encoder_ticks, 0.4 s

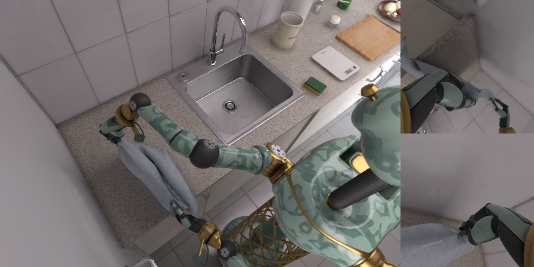R joints 120 17 -88 63 -91 66 130, 405 -534 1168, 3 -2 -100, 81 -58 3, 0, tips 12 31 105, 18 40 105, 3 39 105. L joints 62 -8 92 78 0 9 61, 366 -273 1108, 18 -83 53, -12 52 85, 0, tips 12 -34 105, 18 -39 104, 4 -39 105. Torso joints 778. Camera 453 -81 1867, -35 -39 -85, -80 60 5
3414,2243,1049,2766,1009,2802,3522,0,12,31,105,18,40,105,3,39,105,2756,1963,3092,2939,2049,2151,2746,0,12,-34,105,18,-39,104,4,-39,105,778

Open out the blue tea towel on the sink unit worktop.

3404,2241,1055,2781,1022,2795,3509,0,18,69,81,13,15,89,5,26,97,2738,1960,3095,2928,2041,2141,2736,0,18,-73,81,13,-15,89,5,-28,98,821
